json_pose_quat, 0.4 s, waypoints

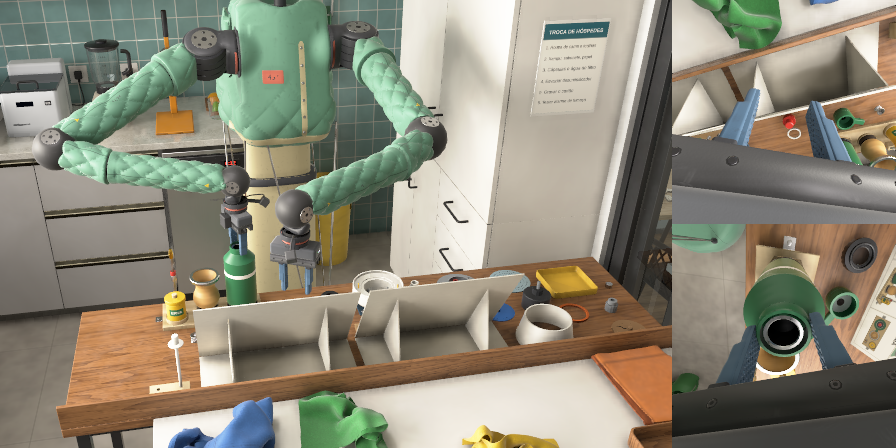R 499 -215 1028, -1 0 -100, 94 34 -1, 51. L 899 -115 1133, 1 0 -100, -50 -87 0, 48. Base. Camera 2303 -352 2081, -85 20 -48, 23 97 1
{"right": {"position": [0.499, -0.215, 1.028], "rotation": [0.003, -0.574, -0.819, 0.003], "gripper": 0.051}, "left": {"position": [0.899, -0.115, 1.133], "rotation": [0.001, -0.966, 0.259, -0.002], "gripper": 0.048}, "base": [0.000, 0.000, 0.000]}

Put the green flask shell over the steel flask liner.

{"right": {"position": [0.499, -0.215, 1.021], "gripper": 0.040}, "left": {"position": [0.898, -0.115, 1.134]}}
